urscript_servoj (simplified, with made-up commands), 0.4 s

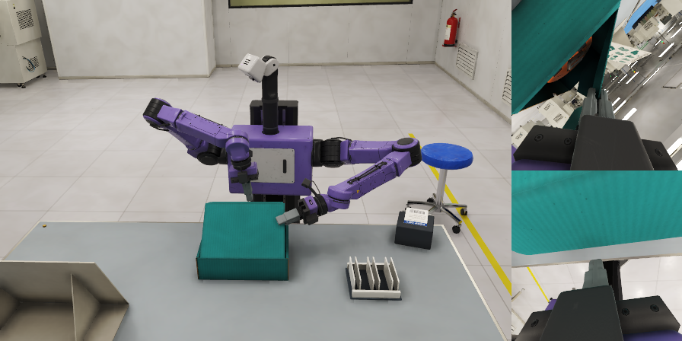R joints 148 35 62 125 -20 -79 90, 331 -50 954, -1 16 -99, 7 -98 -16, 0. L joints 125 67 50 126 2 -16 41, 484 74 951, 37 -89 -26, 57 0 82, 7. Torso joints 603. Base. Camera 1785 186 1744, -90 -13 -42, -13 99 -3
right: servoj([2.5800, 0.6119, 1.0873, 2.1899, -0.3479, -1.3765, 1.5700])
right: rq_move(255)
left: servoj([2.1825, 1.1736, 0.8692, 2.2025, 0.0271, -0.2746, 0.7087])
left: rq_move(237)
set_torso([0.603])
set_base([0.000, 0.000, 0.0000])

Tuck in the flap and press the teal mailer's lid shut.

right: servoj([2.5364, 0.3624, 1.1626, 2.0478, -0.3643, -1.2600, 1.6230])
left: servoj([2.1745, 1.1754, 0.8744, 2.2000, 0.0337, -0.2835, 0.7086])
left: rq_move(255)
set_base([0.000, 0.000, 0.0001])
